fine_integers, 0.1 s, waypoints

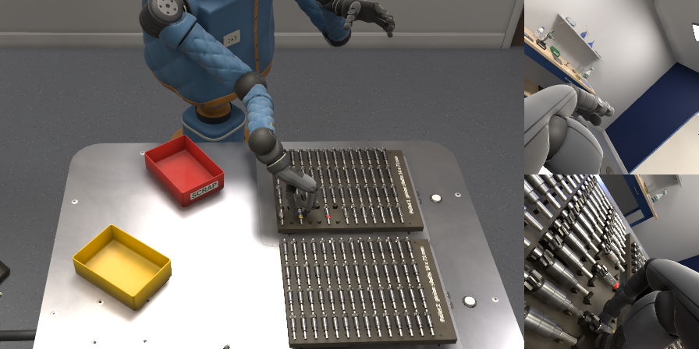R 666 -342 53, 28 -27 -92, 85 52 10, 3, tips 16 30 124, 24 54 125, 6 44 70, -13 40 62. L 516 93 362, 66 -75 -2, -75 -65 -12, 96, tips 17 13 122, 29 -106 124, 6 -107 125, -18 -107 121. Camera 1407 -1407 1411, -46 56 -69, 75 67 4
66638,-34219,5287,13674,23828,-1410,276,1564,2989,12387,2412,5439,12529,560,4391,6980,-1320,4014,6186,51596,9276,36218,17171,-9155,17782,9600,1683,1261,12197,2905,-10594,12350,560,-10686,12460,-1800,-10704,12098

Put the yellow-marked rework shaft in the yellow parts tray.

66632,-34223,5485,13602,23835,-1427,0,1693,3809,12206,2316,4768,12297,560,4388,6881,-1315,4012,6087,51622,9227,36246,17167,-9158,17789,9600,1683,1261,12197,2905,-10594,12350,560,-10686,12460,-1799,-10704,12098
